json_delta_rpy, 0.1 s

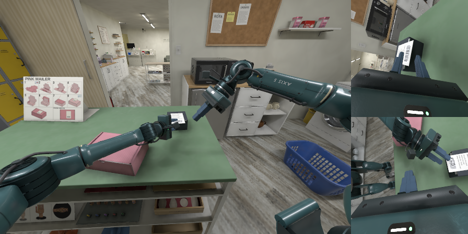R 455 -222 1071, 11 63 -77, 98 -17 0, 0. L 608 -185 948, 60 -71 -35, -41 10 -91, 30. Base. Head -18 31. Camera 115 -27 1306, 81 -26 -52, -31 -95 0

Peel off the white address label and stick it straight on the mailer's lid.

{"left": {"position": {"x": 4.1, "y": -4.9, "z": -0.3}}}
